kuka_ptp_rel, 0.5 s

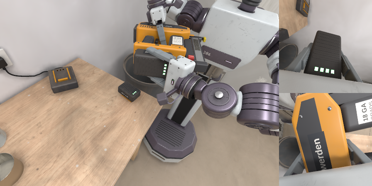R joints 154 75 -106 141 -73 57 -115, 275 -241 1213, -6 45 -89, 94 33 11, 86. L joints 74 5 -45 74 -65 27 -36, 501 -206 1250, -30 -94 -14, -6 -13 99, 71. Torso joints 774. Camera 859 -71 1526, -62 -25 -75, -50 85 13

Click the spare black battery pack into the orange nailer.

R: PTP_REL {A1 -0.05, A2 0.03, A3 -0.03, A4 0.04, A5 -0.01, A6 -0.06, A7 -0.04}
R: GRIP(76.0)
L: PTP_REL {A1 0.14, A2 -0.09, A3 0.02, A4 0.14, A5 -0.04, A6 -0.06, A7 0.12}
L: GRIP(62.0)
